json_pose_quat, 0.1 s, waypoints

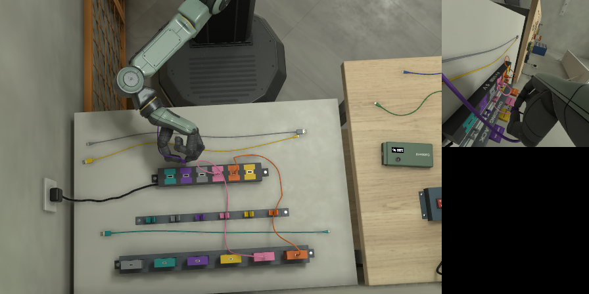R 583 -140 962, 92 1 -39, -1 100 1, 1, tips 23 42 128, 24 71 131, 8 54 76, -14 51 68. Base. Camera 805 -53 2269, -20 1 -98, 5 100 0
{"arm": {"position": [0.583, -0.140, 0.962], "rotation": [0.550, -0.002, 0.835, 0.007], "gripper": 0.001, "thumb": [0.023, 0.042, 0.128], "index": [0.024, 0.071, 0.131], "middle": [0.008, 0.054, 0.076], "ring": [-0.014, 0.051, 0.068]}, "base": [0.000, 0.000, 0.000]}

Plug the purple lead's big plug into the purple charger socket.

{"arm": {"position": [0.609, -0.141, 0.927], "rotation": [0.549, -0.016, 0.836, -0.015], "gripper": 0.000, "thumb": [0.024, 0.051, 0.124], "index": [0.025, 0.063, 0.127]}, "base": [-0.001, 0.000, 0.000]}
